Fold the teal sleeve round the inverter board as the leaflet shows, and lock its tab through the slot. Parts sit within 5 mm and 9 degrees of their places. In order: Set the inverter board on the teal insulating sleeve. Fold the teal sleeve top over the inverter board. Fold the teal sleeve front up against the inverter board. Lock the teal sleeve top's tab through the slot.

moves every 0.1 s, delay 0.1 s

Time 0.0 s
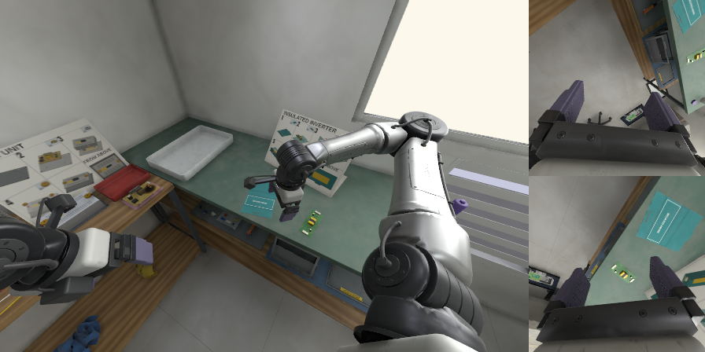C544 R512612334486599507470489595094e597564352 L435588281510596525592481534094e411559192 E438544

hold
B500500498
B500500493
B500499486
B500499479
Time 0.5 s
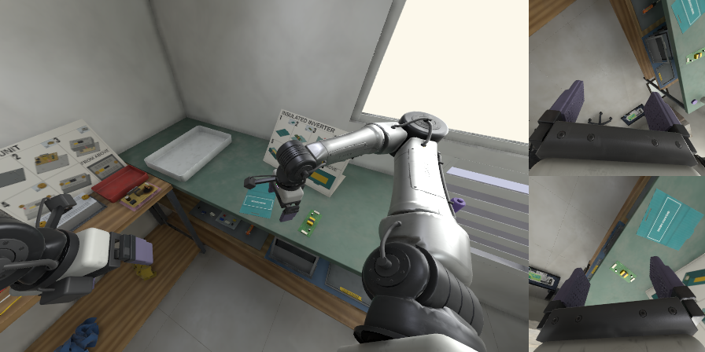C544 R512612334486599507470489595094e596564353 L435588281510596525592481534094e411559191 E438544

B500498472
B500498465
B500498459
B500497453
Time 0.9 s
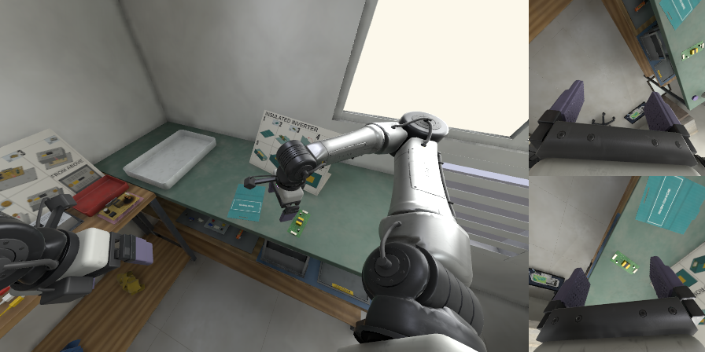C544 R512612334486599507470489595094e595564353 L435588281510596525592481534094e411559190 E438544

B501497447
B501497442
B500496437
B501496433
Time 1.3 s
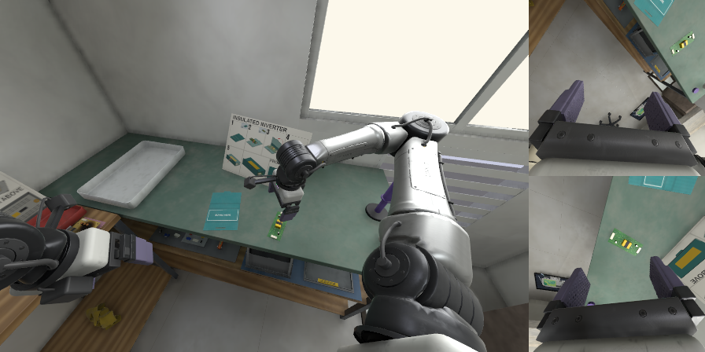C544 R512612334486599507470489595094e594564353 L435588281510596525592481534094e411559189 E438544

B502496429
B502495425
B502495422
B502495420
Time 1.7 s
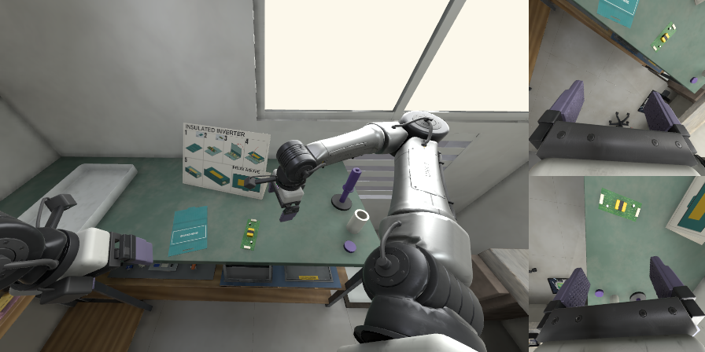C544 R512612334486599507470489595094e593564354 L435588281510596524592481534094e412559188 E438544

B503495419
B504495418
B503495417
B503496417
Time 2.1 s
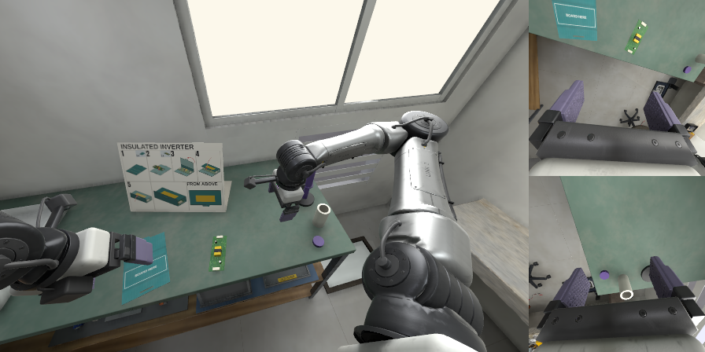C544 R512612334486599507470489595094e593564354 L435588281510596524592481534094e412559187 E438544

B504496418
B505496419
B505497421
B504497423
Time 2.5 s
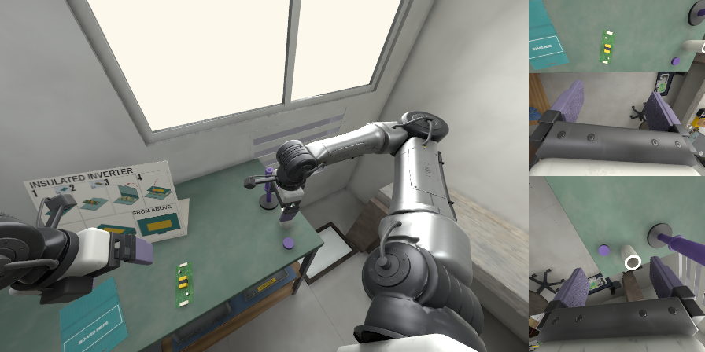C544 R512612334486599507470489595094e593563354 L435588281510596524592481534094e412559188 E438544

B504497427
B504498430
B504499435
B503499439
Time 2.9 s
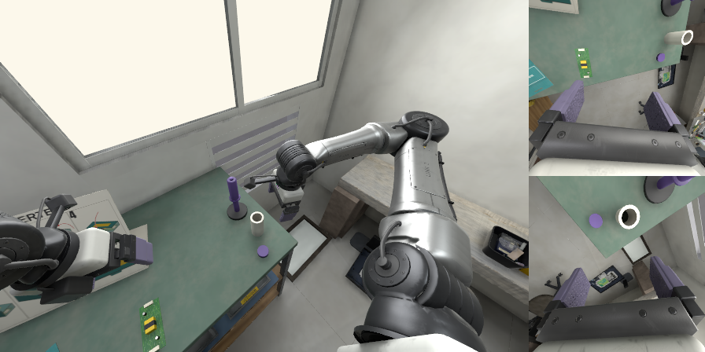C544 R512612334486599507470489595094e597563352 L435588281511596524592481534094e411559192 E438544

B503498444
B503499449
B503500456
B502500462
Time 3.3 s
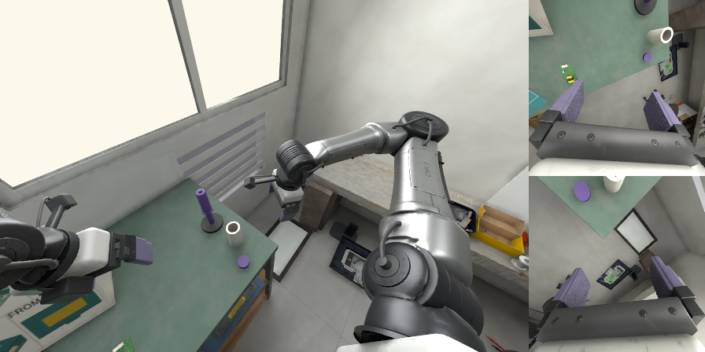C544 R512612334486599507470489595094e595564353 L435588281511596525592481534094e411559189 E438544

B501499468
B501499474
B501500482
B501500489
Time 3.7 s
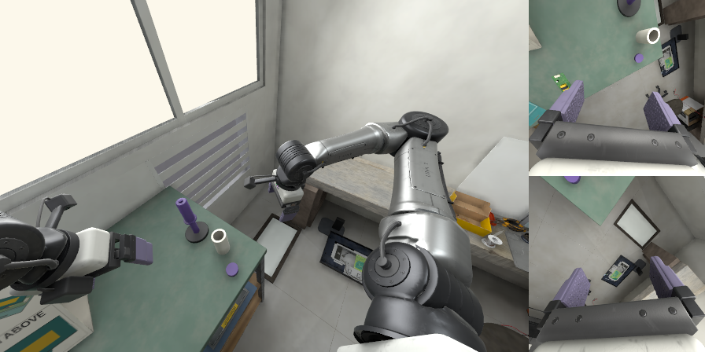C544 R512612334486599507470489595094e596564353 L435588281511596525592481534094e411559191 E438544

hold
hold
hold
hold
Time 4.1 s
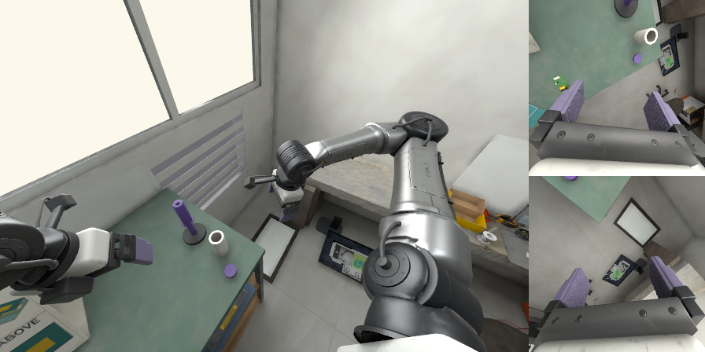C544 R512612334486599507470489595094e597564352 L435588281510596525592481534094e411559192 E438544

E502500
E514501
E537502
E567504
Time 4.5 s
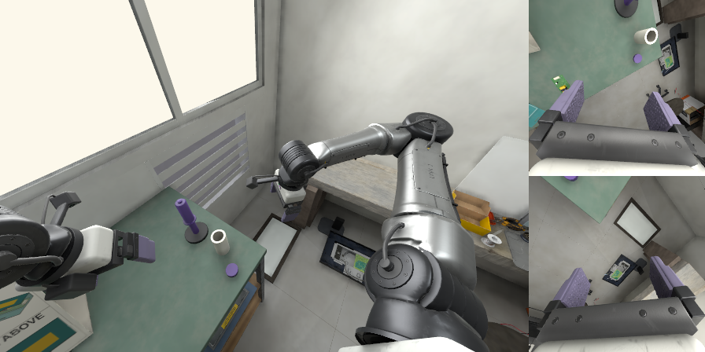C544 R515612334487599507473489596094e601564349 L436588283511596524593481531094e410559195 E440544

E597506
E623508
E643509
E655510
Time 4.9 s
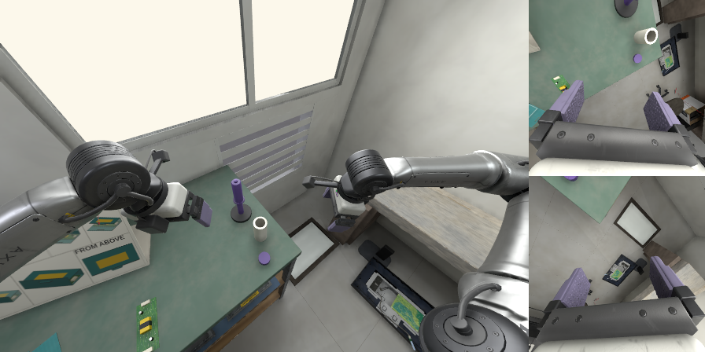C545 R556612319491599512515489598094e640563297 L464588305520596517598481490094e402558236 E464546

E659511
E654510
E640509
E619508
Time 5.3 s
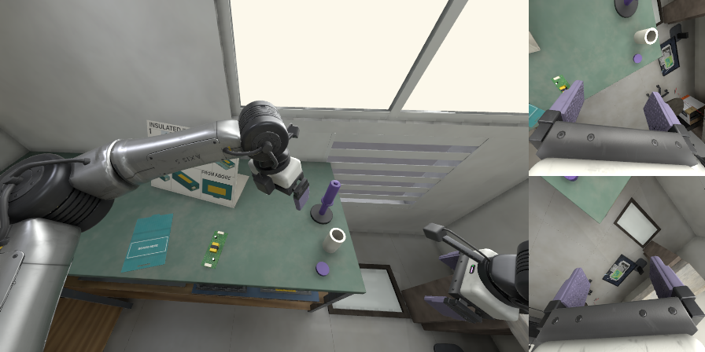C548 R598611264501599515574489566094e650562195 L518587313527596501569481430094e427557297 E503548

E591506
E559504
hold
hold
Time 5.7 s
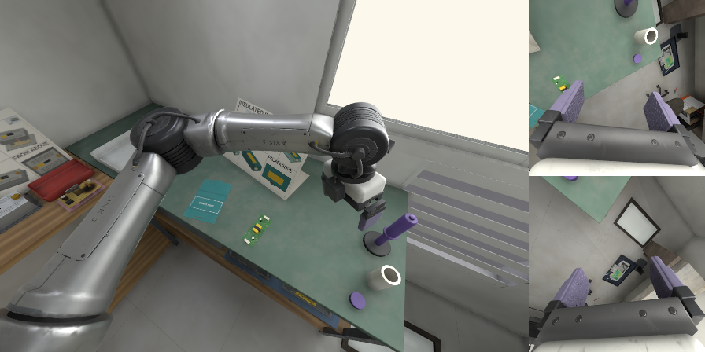C549 R603610227506599514593489535094e627562144 L546587301525596491540481410094e455557320 E525550

hold
hold
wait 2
R500500503500501500494 L498501501500501500492
R498500517503504501500 L486506505500508501500
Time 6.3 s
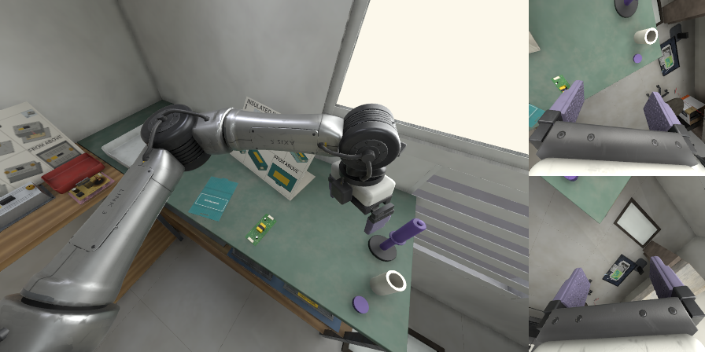C550 R603610223507599514594489531094e623562138 L549587299525596490536481408094e459557322 E527550

R495501533505507502488 L473511510501515502483
R490503541506508503500 L466513514501518502500
R486504543506508503492 L464514514501518502485
R481505542506508502500e503550559 L463515514501518502500
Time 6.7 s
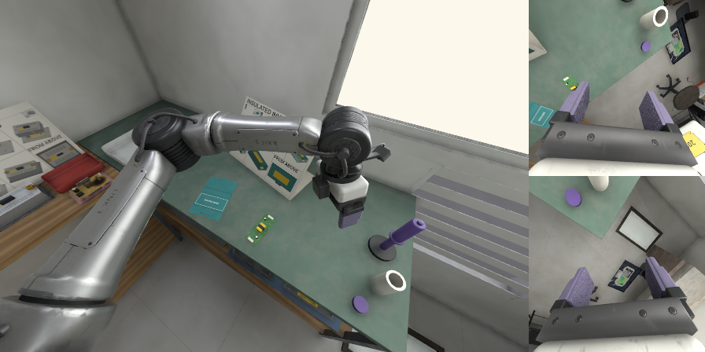C550 R601611235505598520597490522082e628585152 L539591303521597487518483403077e451561324 E527550

R476506541506509501494e501531556 L462516514502519502492
R471507541507509501500e499518553 L460517515502519502500
R468508540507508501495e497514551 L459518516501518502491
R465509538507508501500e495510551 L458518517501518501500
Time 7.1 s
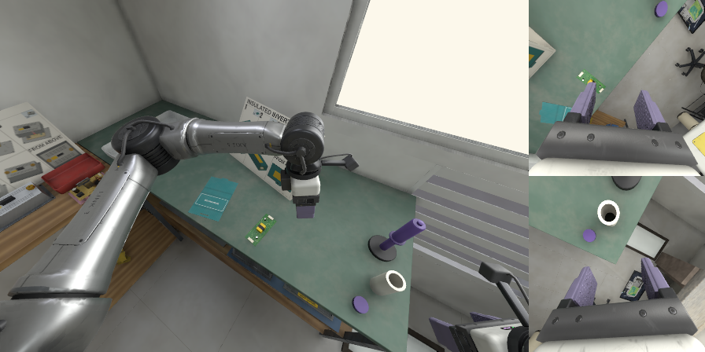C550 R592613251506596527599491510070e629601177 L525597308515598485494485401061e436566326 E527550

R463510536507509501494e492509550 L457518517502518501491
R461510534507508501500e489506550 L457518517502518501500
R460510533507508501494e485506550 L457519517502518502492
R459510531507508501500e481505550 L457519517502518501500
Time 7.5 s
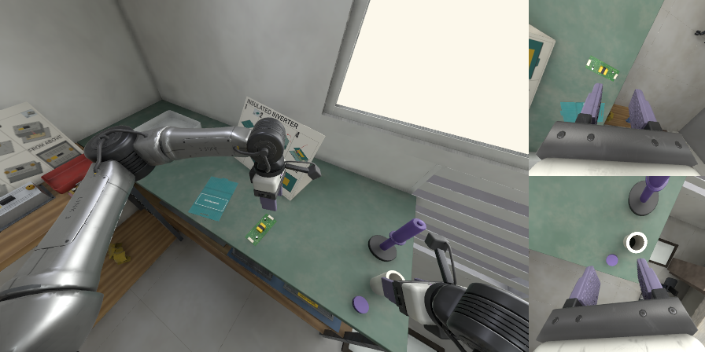C550 R574617269509593537600493495059e625605200 L504605317508598484464488408044e419572325 E527550

R458511530507508501494e480502548 L458519517502518501491
R458512529507508500500e479495548 L458519517502519501500
R458512528507508500495e476488549 L458520517502519501491
R457512527506508500500e474488548 L458520517503518500500
